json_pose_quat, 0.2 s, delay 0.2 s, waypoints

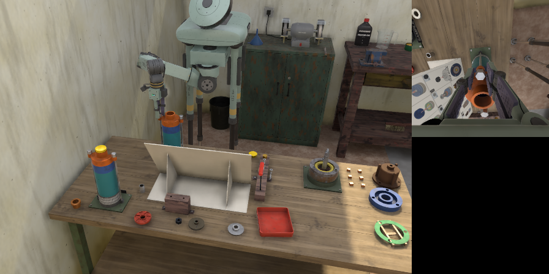R 629 -161 283, 0 0 -100, -99 10 0, 26. Base. Camera 2137 407 1142, -83 -18 -53, -21 98 0
{"arm": {"position": [0.629, -0.161, 0.283], "rotation": [0.000, -0.671, 0.742, -0.001], "gripper": 0.026}, "base": [0.000, 0.000, 0.000]}

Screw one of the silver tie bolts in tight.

{"arm": {"position": [0.632, -0.159, 0.282], "rotation": [0.000, -0.918, 0.397, 0.000]}}
